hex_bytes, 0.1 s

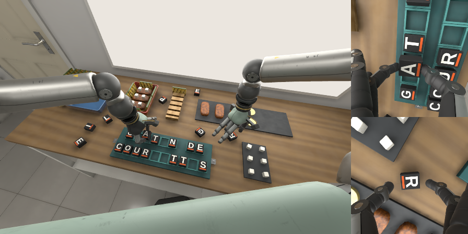R 283 587 335, 5 97 -23, -92 -5 -40, 57, tips 0 -38 145, 23 103 129, 0 37 147, -23 103 129. L -139 569 316, 16 98 11, -20 14 -97, 35, tips 0 28 145, 23 -86 142, 0 -24 146, -23 -78 145. Base. Camera 638, 0 81 59, 100 0 0

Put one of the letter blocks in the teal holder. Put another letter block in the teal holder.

7F880B80080080080089E8008008008008008008008008008008008007ED7F6804800800800D84800800800800800800800800800800800800800800800
